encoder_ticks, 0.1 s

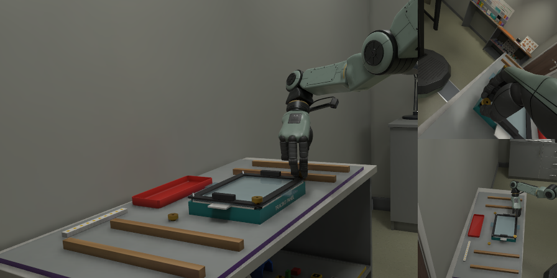R joints 52 48 36 28 -108 -128, 495 -404 81, 0 0 -100, 17 98 0, 15, tips 19 39 148, 31 71 150, 8 76 150, -14 52 67. Torso joints 692. Base. Camera 454 878 370, 22 -96 -15, -97 -22 -6
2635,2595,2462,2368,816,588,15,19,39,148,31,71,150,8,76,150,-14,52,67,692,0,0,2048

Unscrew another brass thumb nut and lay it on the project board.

2634,2598,2455,2369,819,588,0,17,55,144,29,65,148,8,67,146,-14,52,67,692,0,0,2048
